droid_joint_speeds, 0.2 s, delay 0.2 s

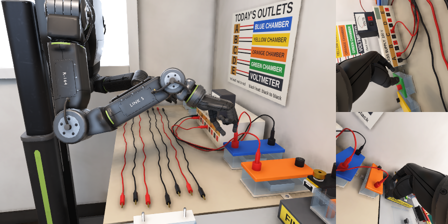R joints -4 14 14 121 2 -63 10, 490 -368 171, 31 -19 -93, 90 -25 36, 9, tips 13 24 104, 13 55 106, 5 37 62, -8 33 55, -18 33 50. L joints -15 23 -24 126 -22 -52 -22, 433 187 109, 57 54 -62, -69 72 -1, 9, tips 13 -24 104, 13 -55 105, 5 -36 62, -8 -34 55, -18 -33 50. Torso joints 820. Base. Camera 234 -935 410, 15 94 -30, 99 -15 0

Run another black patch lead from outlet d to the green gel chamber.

[-0.23, -0.05, -0.23, -0.02, -0.64, 0.06, -0.10, 0.89, 0.000, 0.000, 0.000, 0.000, 0.000, 0.000, 0.000, 0.000, 0.000, 0.000, 0.000, 0.000, 0.000, 0.000, 0.000, -0.05, -0.18, 0.33, -0.10, -0.23, -0.17, 0.27, 0.89, 0.000, 0.000, 0.000, 0.000, 0.000, 0.000, 0.000, 0.000, 0.000, 0.000, 0.000, 0.000, 0.000, 0.000, 0.000, 0.000, 0.000, 0.000, 0.00]
